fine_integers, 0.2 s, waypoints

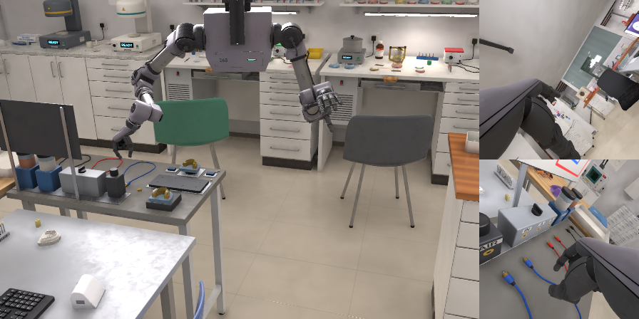R 232 -502 109, -2 8 -100, -4 -100 -8, 14, tips 15 27 125, 22 67 126, 5 44 74, -11 40 66, -27 37 59. L 559 338 376, 80 19 -57, -60 25 -76, 96, tips 15 12 123, 26 -105 124, 5 -106 125, -16 -106 122, -40 -102 103. Base. Camera 2202 135 958, -91 -6 -40, -6 100 -3
23203,-50159,10930,-30647,622,402,1382,1457,2653,12491,2225,6701,12570,500,4368,7387,-1133,4029,6594,-2699,3729,5900,55878,33754,37639,-14471,16980,-5305,9600,1502,1199,12308,2592,-10545,12443,500,-10622,12529,-1612,-10634,12168,-3973,-10204,10317,0,0,0

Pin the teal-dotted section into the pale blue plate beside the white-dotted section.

24018,-49740,11144,-30200,-1600,1541,1334,1478,2615,12486,2235,6616,12594,500,4364,7382,-1158,4064,6430,-2731,3741,5855,55895,33806,37622,-14472,16982,-5307,9600,1500,1195,12310,2592,-10540,12445,500,-10616,12531,-1612,-10633,12168,-3972,-10201,10319,-13,36,0
